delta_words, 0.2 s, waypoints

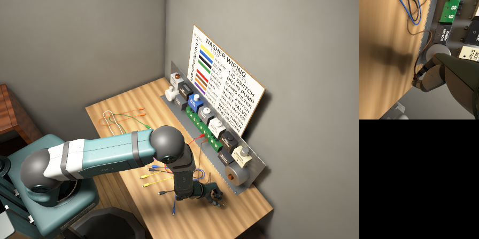R 251 1066 339, 61 63 -49, 50 17 85, 0, tips 15 35 124, 16 56 125, 7 45 64. Base. Camera 1134, 6 80 59, 100 -7 0

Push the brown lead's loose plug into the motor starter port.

R left 1 up 43 away 15 tipnear 11 ccw 10 tipleft 2 close 1t502524490i505475488m500500500 B500500500
